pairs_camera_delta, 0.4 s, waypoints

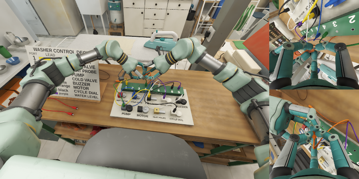R 67 -87 615, -63 35 69, 76 48 44, 8, tips 0 -11 147, 11 6 147, -10 6 147. L 52 -74 638, 70 51 50, -70 38 61, 11, tips 0 12 132, 12 -5 133, -13 -7 133. Base. Camera 1406, 0 -63 -78

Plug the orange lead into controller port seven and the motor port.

R: position x=+1 y=-1 z=+0 grip=+20 thumb thumb_x=+0 thumb_y=+27 thumb_z=-18 index index_x=-32 index_y=-19 index_z=-27 middle middle_x=+32 middle_y=-18 middle_z=-28 | L: position x=+0 y=-1 z=+0 grip=+4 thumb thumb_x=+0 thumb_y=+2 thumb_z=+0 index index_x=+2 index_y=-2 index_z=+0 middle middle_x=-2 middle_y=-1 middle_z=+0 | base forward=+0 left=+0 turn_left=-0.1
